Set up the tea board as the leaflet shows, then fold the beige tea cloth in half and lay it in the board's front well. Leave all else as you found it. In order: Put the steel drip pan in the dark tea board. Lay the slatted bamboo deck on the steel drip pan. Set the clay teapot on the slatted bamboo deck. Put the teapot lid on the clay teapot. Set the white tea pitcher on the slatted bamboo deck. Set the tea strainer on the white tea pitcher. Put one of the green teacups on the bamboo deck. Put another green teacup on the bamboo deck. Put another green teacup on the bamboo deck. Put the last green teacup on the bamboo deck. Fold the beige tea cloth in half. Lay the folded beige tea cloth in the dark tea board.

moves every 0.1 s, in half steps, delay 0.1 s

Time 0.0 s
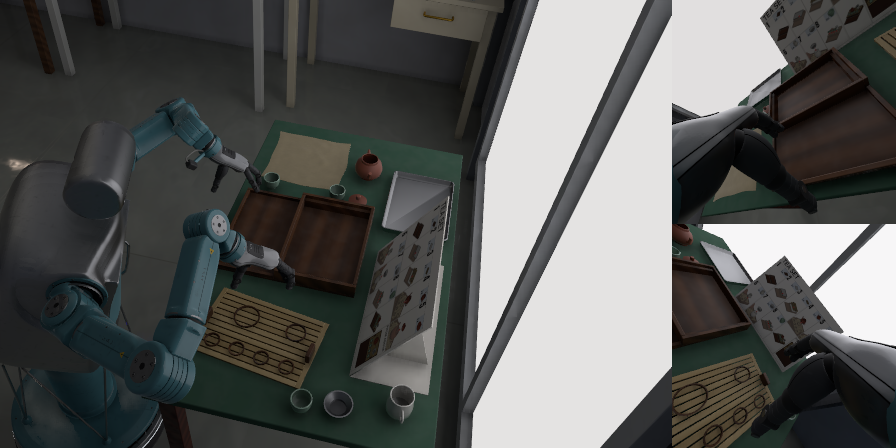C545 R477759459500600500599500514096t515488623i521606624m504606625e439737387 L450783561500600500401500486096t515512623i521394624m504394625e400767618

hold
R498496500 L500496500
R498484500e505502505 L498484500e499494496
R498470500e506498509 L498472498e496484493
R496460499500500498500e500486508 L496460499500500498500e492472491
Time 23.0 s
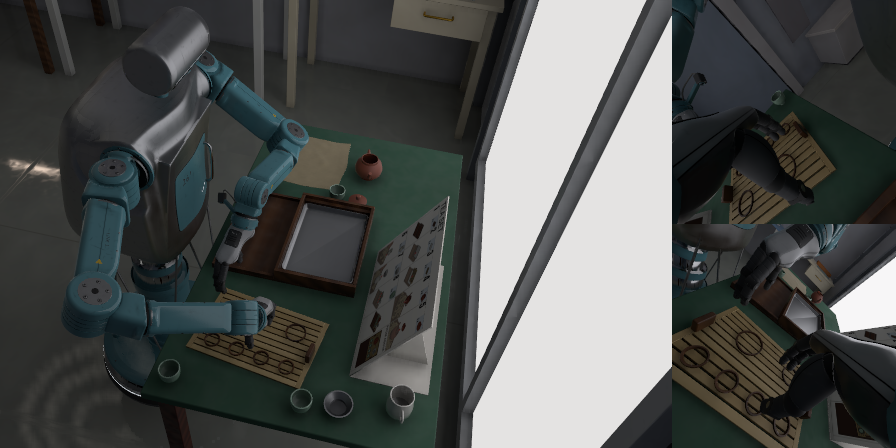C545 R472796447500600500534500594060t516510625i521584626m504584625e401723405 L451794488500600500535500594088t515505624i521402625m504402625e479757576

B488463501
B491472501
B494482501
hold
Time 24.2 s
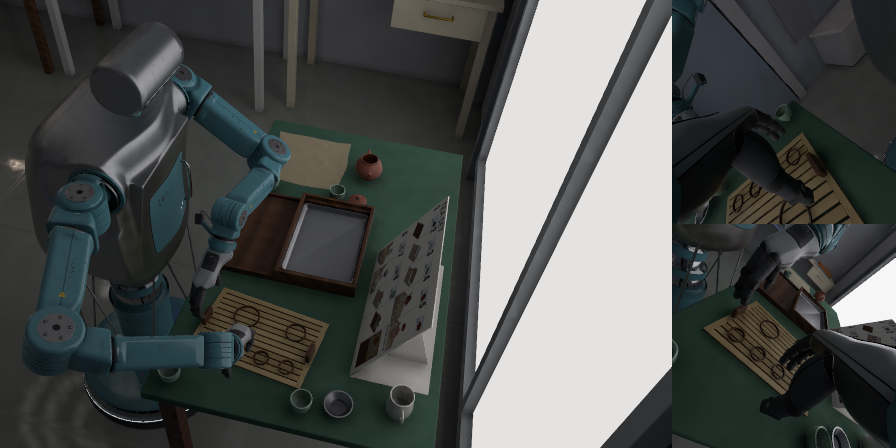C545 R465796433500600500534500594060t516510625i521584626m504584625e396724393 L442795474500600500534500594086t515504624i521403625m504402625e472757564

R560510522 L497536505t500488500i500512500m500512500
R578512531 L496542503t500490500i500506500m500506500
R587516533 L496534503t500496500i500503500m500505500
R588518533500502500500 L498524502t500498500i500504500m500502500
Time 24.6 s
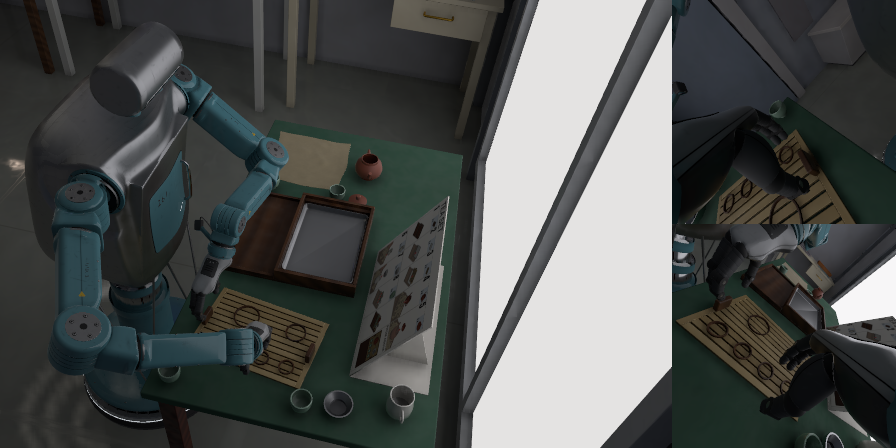C545 R481799439499600500533500594060t516510625i521584626m504584625e412726397 L442803475500600500534500594063t515492625i521414625m504413625e470761566

R589516535500502498500e584512540 Lt500488499i500510500m500505499
R585516536e583512546 Lt500498500i500502500m500501500
R580514530e571514547 L500500500t500501500i501497500
R569514527e561518547 Lt500505500
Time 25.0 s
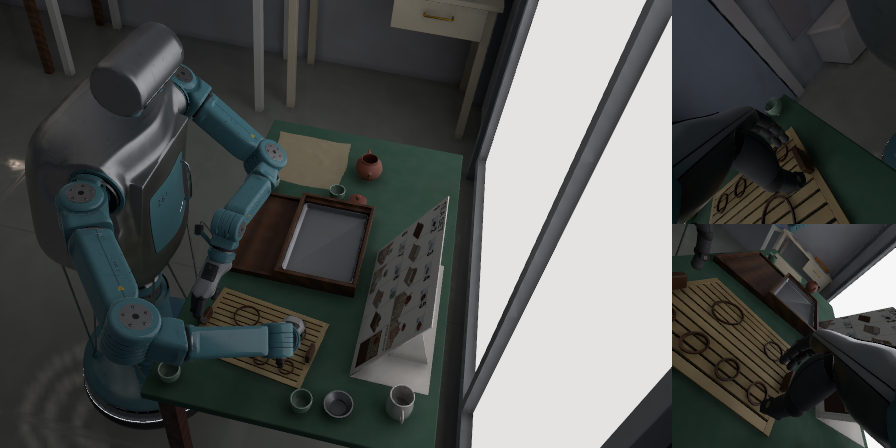C545 R497802445499600500534500594060t516510625i521584626m504584625e430730406 L442804475500600500534500594054t515487624i521420625m504416625e470762566

R551510520 Li500497500
R533506512
R515502505
R504500501
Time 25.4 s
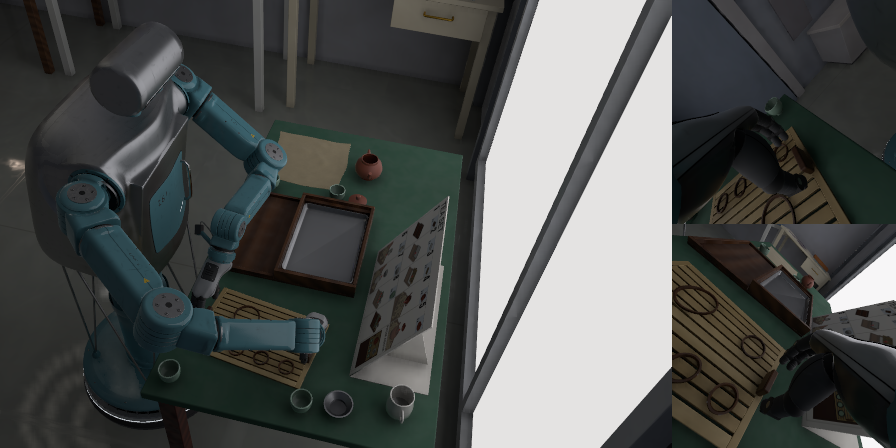C545 R507804449500600500534500594060t516510625i521584626m504584625e437732412 L442804475500600500534500594060t515490624i521416625m504416625e470761566

hold
R500500500
R500504500 L500502500
R500518500500502500500 L500518500
R500534500 L500534500
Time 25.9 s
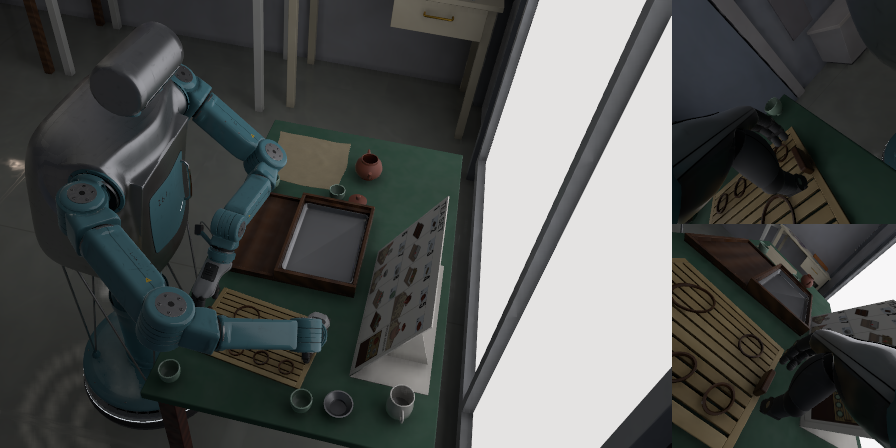C545 R507806449500600500535500594060t516510625i521584626m504584625e437733413 L442806475500600500534500594060t515490624i521416625m504416625e470762566

R500538500 L500536502500502500500
R502532500 L500532502
R500518500 L500518500
R500506500 L500506500
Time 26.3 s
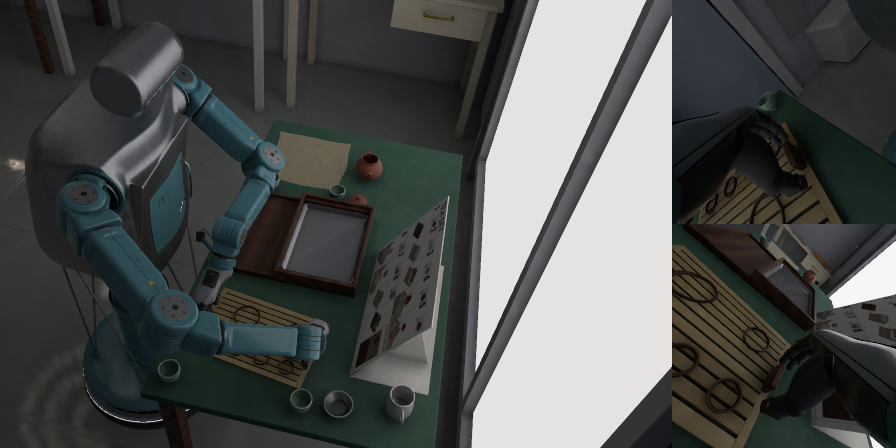C545 R507812449500600500535500594060t516510625i521584626m504584625e438737415 L442812475500600500535500594060t515490624i521416625m504416625e468765567

hold
hold
Rt500503500i500498500m500497500 Lt500496500i500503500m500503500
Rt500509500i500492500m500492500 Lt500491500i500509500m500509500
Rt499512500i500489500m500488500 Lt500487500i500512500m500512500
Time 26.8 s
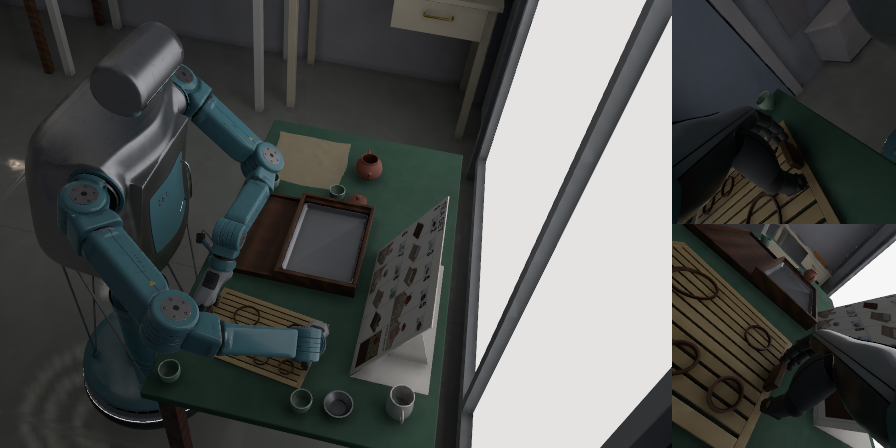C545 R507812449500600500535500594054t516513625i521581626m504581625e438737415 L442812475500600500535500594053t515487624i521419625m504419626e468765567

Rt499511500i500488500m500488500 Lt500489500i500512500m500512500
Rt500510500i500498500m500489500 Lt500490500i500501500
Rt501506498i500495498m500500499 Lt500503500i500497500m500505500
Rt502521494i499484496m500498498 Lt501494499i500506499m500502499
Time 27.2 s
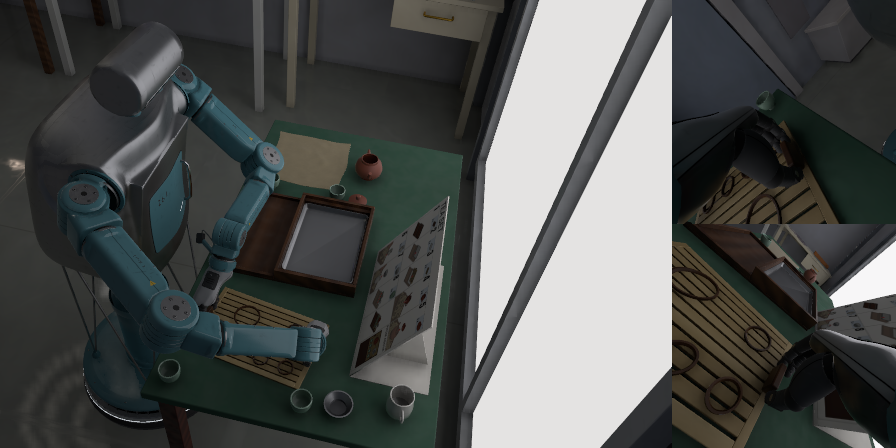C545 R507812449500600500535500594035t515522624i521575625m504570625e438737415 L442812475500600500535500594037t515480625i521424625m504431625e468765567

Rt504534486i499474492m500494496 Lt502478494i500518496m500506497
Rt504536486i499472492m500492497 Lt504463486i499527492m500510495
Rt504537485i499468490m500490498 Lt504461484i499529491m500510496
Ri498466489 Lt504461484i499531490m500508498
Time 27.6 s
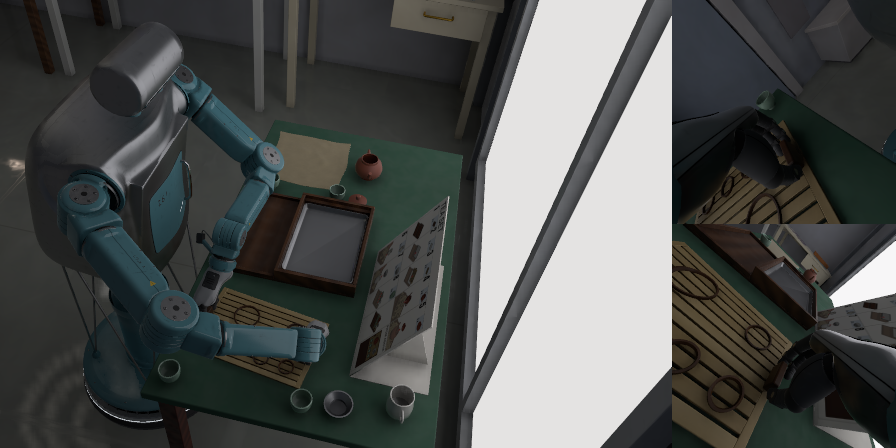C545 R507812449500600500535500594027t515526623i522576626m504560621e438737415 L442812475500600500535500594027t516475624i521425625m504442621e468765567

Ri498465488 Li499533489
Ri499466489 Lt503464485
Rt506533487i501469491 Lt503467487i500530491m500500501
Rt505530489i501471492m500502501 Lt503471490i501527493m500498501
Rt505527491i500473493m500503501 Lt503475492i500524494m500497501
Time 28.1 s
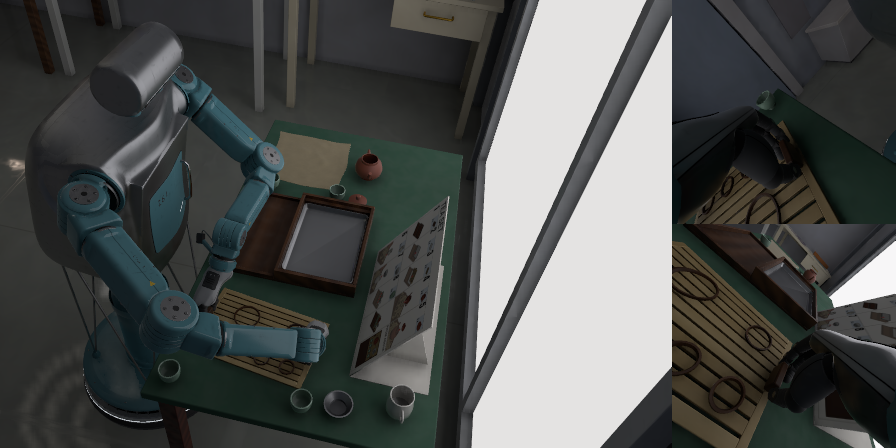C545 R507812449500600500535500594026t514526624i521576626m504558621e438737414 L442812475500600500535500594026t515475624i522424626m504444621e468765567

Rt504524492i499475494m500504501 Lt501480494i499521495m500495501
Rt503522494i499476495 Lt501484496i499519496m500495502
R500496500t503521494i499477495m500502501 L500496500t501485496i500518496
R500478502t503522493i499475493 L500478502t501479494i499522495m500500501
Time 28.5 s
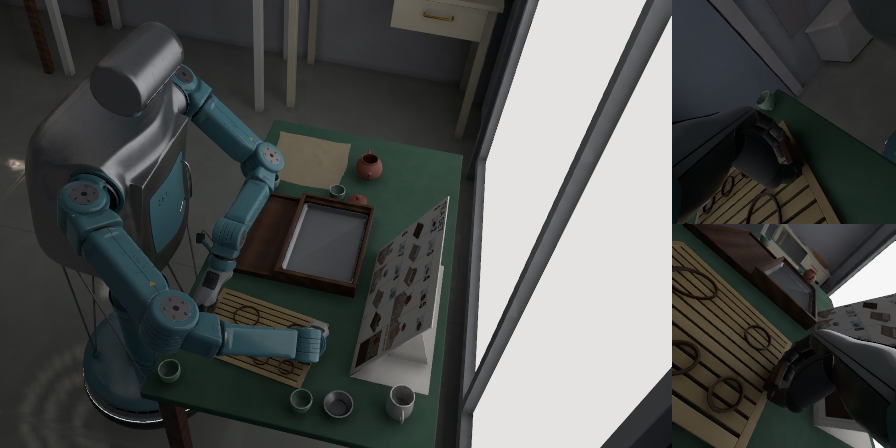C545 R507812449500600500535500594029t515525624i522576626m504562622e438737414 L442812475500600500535500594029t516476624i521425626m504439623e468765567

R500454502500502500500i498476494 L501454506500502500500t502474492i499525494m500503499
R497434507500508500500t503525492i498475493m500499499e489454478 L507436523500508500500t502470490i499527493m500504498
R496428511500514500500t503528490i499473492m500498499e483446475 L512430547502516500500t503470489i499527492
R494448520498522500500t504529490i499472492 L519448570502524500500t503469489i499529491m500504499
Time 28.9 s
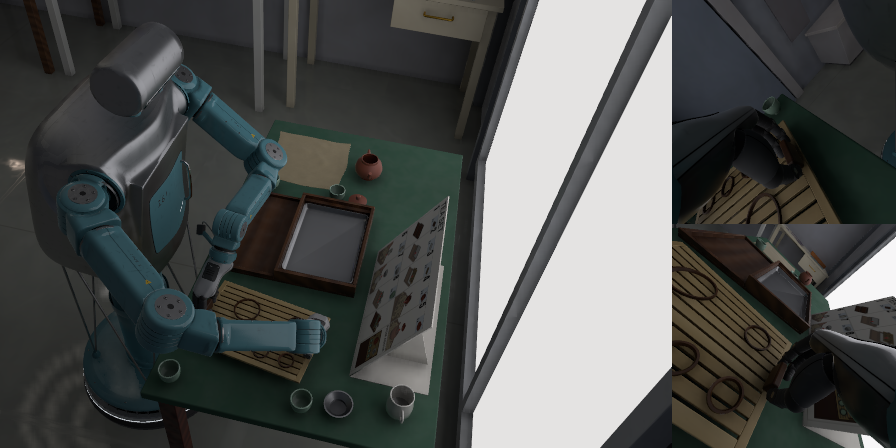C545 R507800450500600500541500591028t515525624i521575626m504561622e435729410 L443800480500600499540500592027t515475624i521425626m504442622e473759570

R493474524498526500500t504530489i499471491m500498499 L523474583500528500500t502471490i500529492m500502500
R489492527500528500500 L528490588500530502500t502472491i500527493
R487496527500528500500t504529490 L530496588502530502500t502474492i500525494m500499501
R485496528500528500500 L530498586502530500500t501477494i499523495m500498501
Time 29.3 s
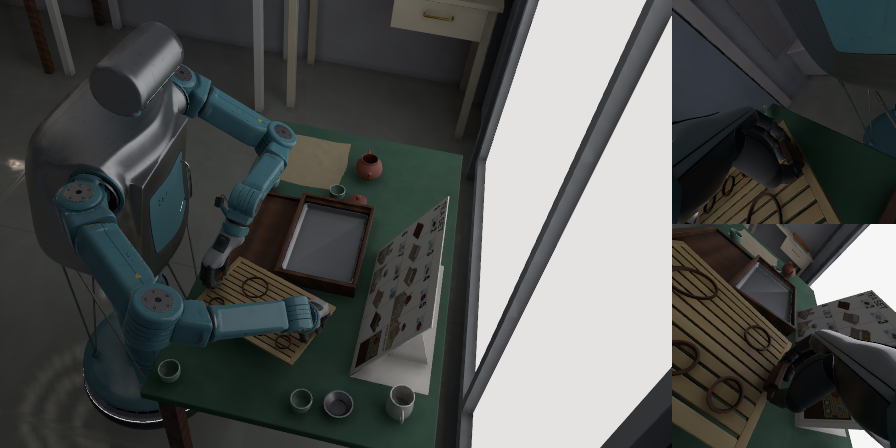C545 R505797456500600499559500581027t515525624i521575626m504560621e432723407 L449796498500600499558501581026t515475624i522425626m504443622e477755586

R486496530500528500500t504528490i499472492m500501501e502462502 L532498585502530500500t501481495i499521495m500497501
R484498532500530502500t504527491i499474493 L533498583502532500500t500484496i499519496m500497501
R483498534500530502500e508460509 L533500583502532500500t500486497i499517497m500497501
R479498535500528502500t503526492m500501500e503480504 L535500581502530500500t500487497i499516497m500497501
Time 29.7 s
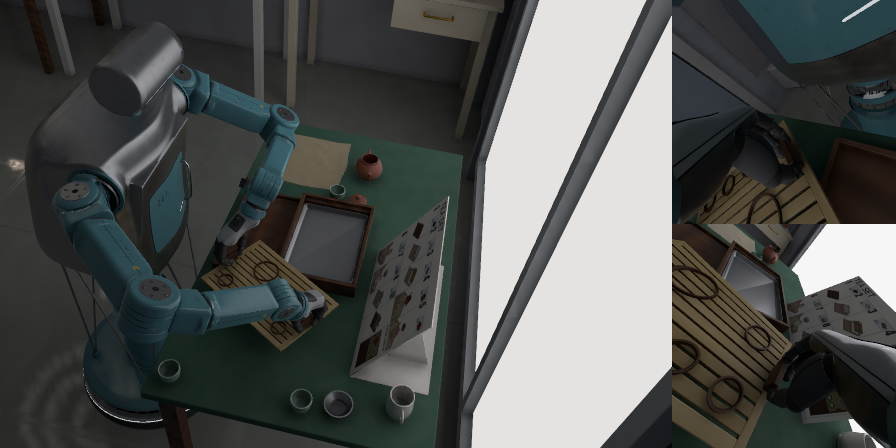C545 R502796462500600499575501566028t515525624i521575626m504560622e433714408 L456796516500600499574501567029t515477625i522426626m504440623e477752601

R477498535500528500500t503525492e497504496 L537498578502530500500t501485496
R477498537500530500500t503524492i500475493e494524493 L540498575502530500500m500499500
R479498539500530500500e500528498 L542500575502530500500t501483496i499516496m500501500
R478496539500530500500t503525492i499474493e505524503 L542498573500530500500t501479494i499519495m500502499
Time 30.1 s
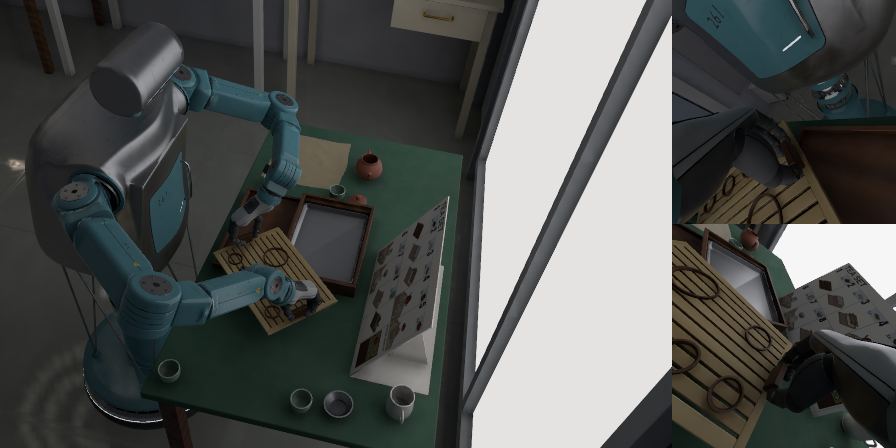C545 R497796470500600499587501548028t515525624i522575626m504561622e433718408 L464796532500600500587500549030t516477625i521426626m504438624e475748611

R476498542500528500500t504527491i499473492e512524510 L543498571500530500500t501476493i499521494m500503499
R476498542500528500500e517522515 L544500566502530500500t501475493i499522494
R474498544500528500500e522520520 L544500566502530500500t502474492i499523494m500502499
R473498548502528502500e528520527 L544498564502530498500
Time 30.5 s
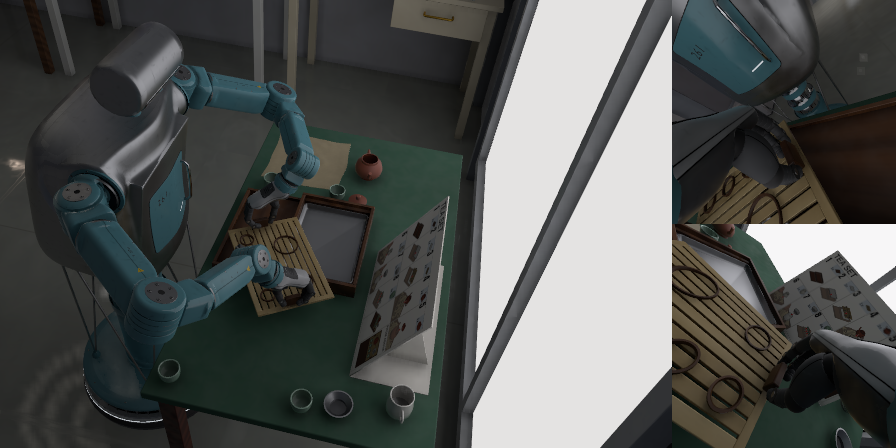C545 R492796478500600499595500531028t515525624i522575626m504561622e436723411 L472795545499600499595501531028t516477624i521426626m504441623e474745617

R472498551500530502500e536520535 L544500562502530498500t501475493i499522494
R472498551500530500500e540518543 L545500560502530500500
R472500553500528500500e541520549 L547498558502530500500
R473498555500528500500e542520557 L546498554500530500500t501478494i500521495m500499501
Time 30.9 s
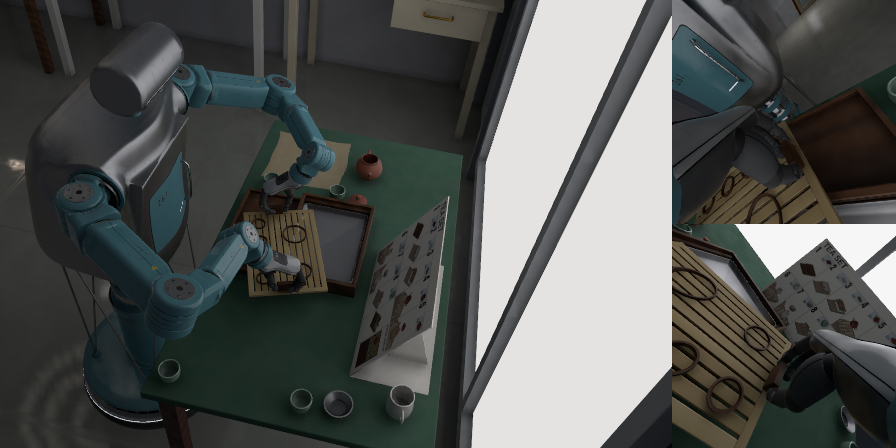C545 R486795490501600500600500506028t515525624i522575626m504561622e444727419 L482795560499600500600501507028t515477624i521426626m504442622e474742619

R471500555500528502500e544522562 L545500552500530498500t501479494i500520495e506478501
R474498554500526502500e540520567 L543500548502528498500e510470500
R476500552500522502500e536518566 L540498543502526500500t500480495i499519495m500499500e512468498
R482500541498516500500e528508556 L529498531502520500500t500481495e509474496
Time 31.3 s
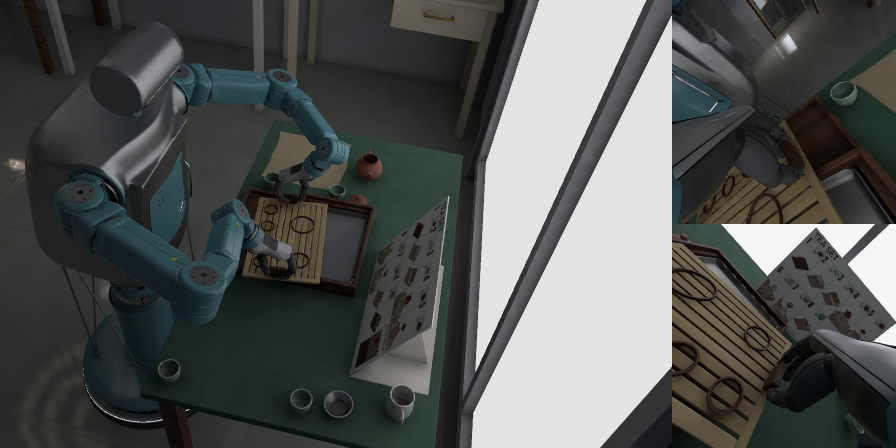C545 R481795501500600500599500486028t515525624i522575626m504561622e453731432 L491795571499600500599501487029t516477624i522426626m504441623e476737619

R489500527498512500500e519498541 L521500520500514498500e505482497
R495500513e510496520
R497500505e504498507 Lt500479494i499520495
Re500498500 Lt500478494i499521495
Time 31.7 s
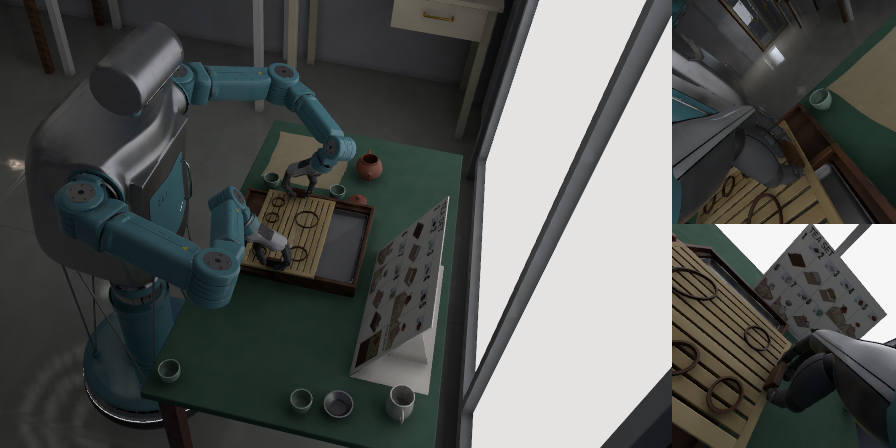C545 R479795504500600500598500480028t515525624i522575626m504561622e455731438 L494795573499600500598500481029t516477624i522426626m504440623e476735619

Lm500501500
L500500500 B501501500
B509504499
B522510498
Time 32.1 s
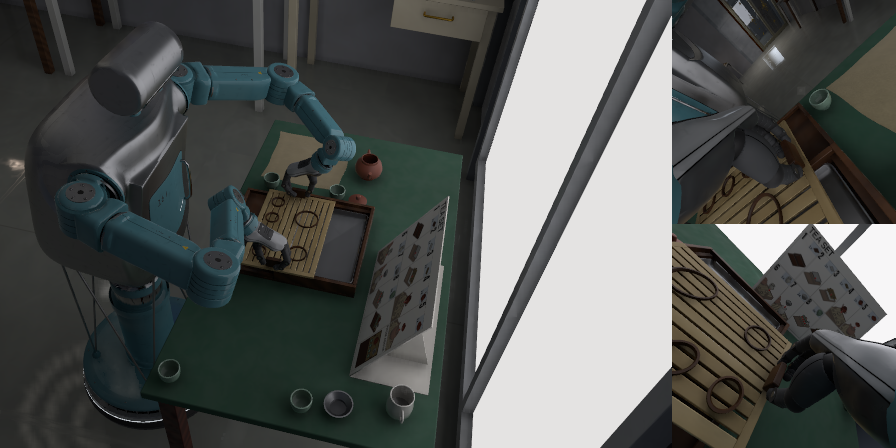C545 R479795505501600500598499480028t515525624i522575626m504561622e457731438 L494794574500600500598500481028t516477624i522426626m504441623e478734619

B535515497
Lt500480495i499520495m500499500 B543519496
B544519496
B537516497
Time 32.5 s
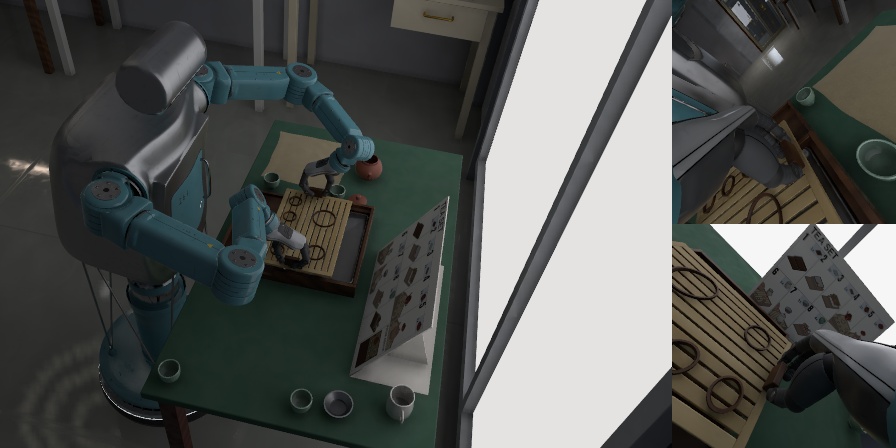C545 R497795507500600500598500479028t515525624i522575626m504561622e474731441 L512795576500600500598500480029t516477624i522426626m504441623e498734622

B524511498
B510504499
Lt501478494i499521495
hold
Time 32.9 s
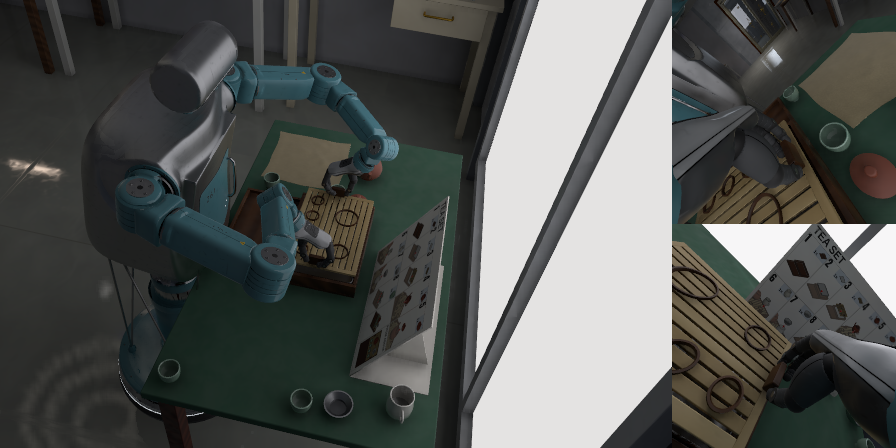C545 R506795509500600499598500479028t515525624i522575626m504561622e481731442 L522795577500600500598500480029t516477625i522426626m504440623e505734623

hold
hold
hold
hold
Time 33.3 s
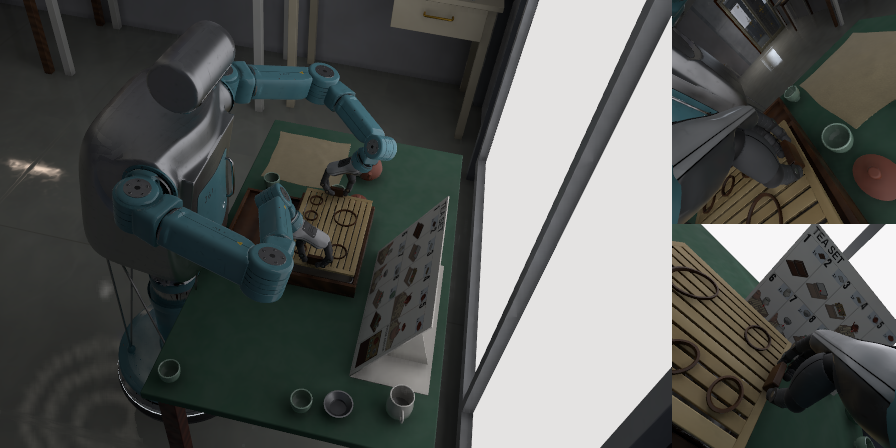C545 R506795509500600500598500479028t515525624i522575626m504561622e481731442 L522795577500600500598500480029t516477624i522426626m504440623e505734623

R500508500 L498508500
R498518500500498502500 L498518500
R498520500 L496518501
R498514500500498500500 L496514501
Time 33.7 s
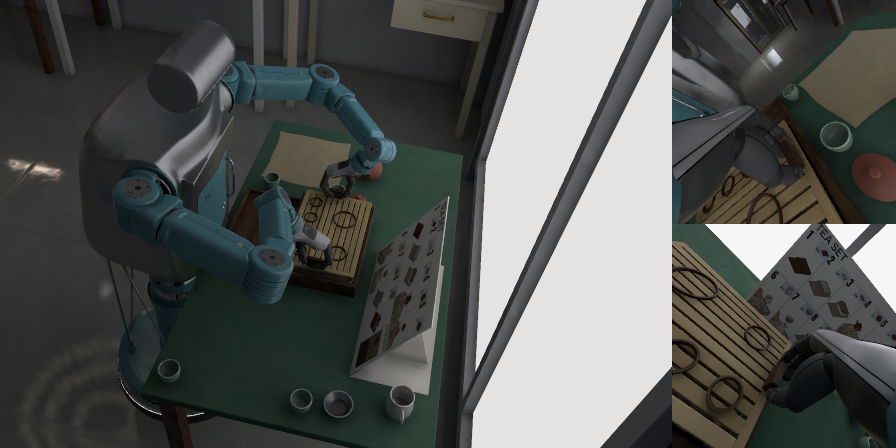C545 R506798509499600500598501479028t515525624i522575626m504561622e480733442 L521798578500600500598500480029t516477624i522426626m504440623e505736623

R498506500 L498508500
R500502500
hold
hold
hold
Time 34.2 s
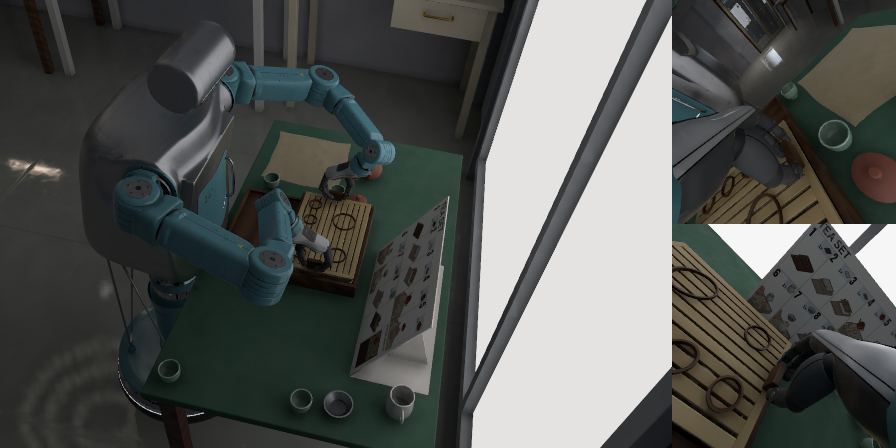C545 R506799509500600500598500480028t515525624i522575626m504561622e480734442 L521799578500600500598500480029t516477624i522426626m504440623e504736623

R498502498 L500502498502502498500
R497508496 L499506496
R497510496 L499508496
R500510498502500498500 L500510498
R500510500 L500510498
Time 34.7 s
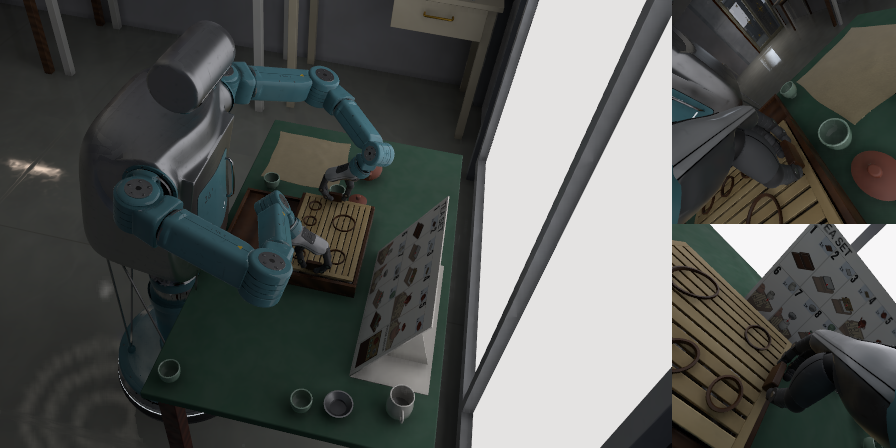C545 R505800508500600500598500480028t516525624i522575626m504561622e480735442 L521800577500600501598500479029t516477624i522426626m504440623e505737622

R498512500 L500510498
R500510500 L500510500
R500510500 L500510500
R500510500 L500510500
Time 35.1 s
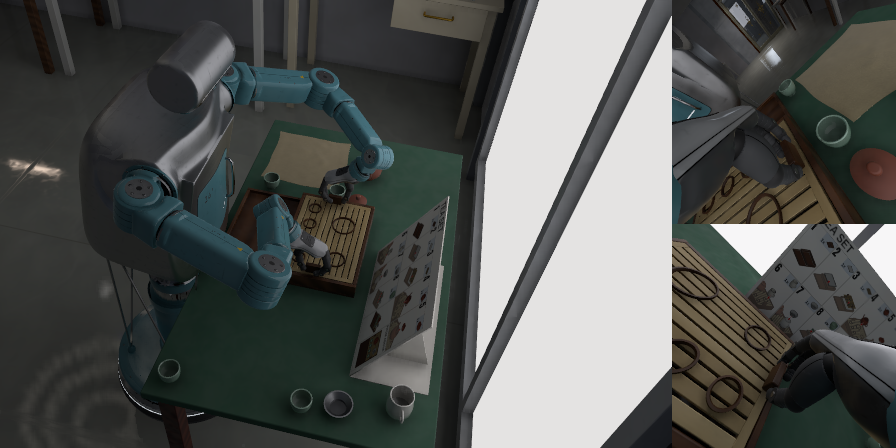C545 R505803508501600500598499480028t516525624i522575626m504561622e479737442 L521803577501600500598500479029t516477624i522426626m504440623e505738622

R500510500 L500510500
R500506500 L500508500
R500500500 L500498500
hold
